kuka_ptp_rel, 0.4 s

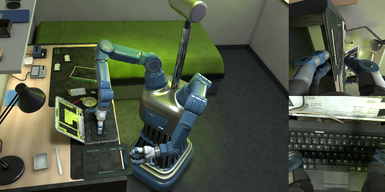R joints 40 53 55 105 96 -69 7, 510 -221 45, 15 -14 -98, -69 -73 0, 115, tips 0 -83 108, 15 86 108, -15 82 110. L joints 8 59 -12 108 116 66 2, 566 87 21, 66 -72 -20, 12 -16 98, 30, tips 0 27 116, 15 -25 117, -16 -25 117. Torso joints 57. Camera 1386 570 1324, -65 -37 -67, -56 82 9

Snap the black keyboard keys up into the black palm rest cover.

R: PTP_REL {A1 -0.05, A2 -0.01, A3 0.00, A4 -0.02, A5 0.02, A6 -0.04, A7 0.01}
R: SET_index({index_x 0.0, index_y 1.5, index_z -2.0})
L: PTP_REL {A1 -2.32, A2 -1.40, A3 -0.44, A4 -0.22, A5 1.03, A6 -1.11, A7 1.86}
L: GRIP(30.1)
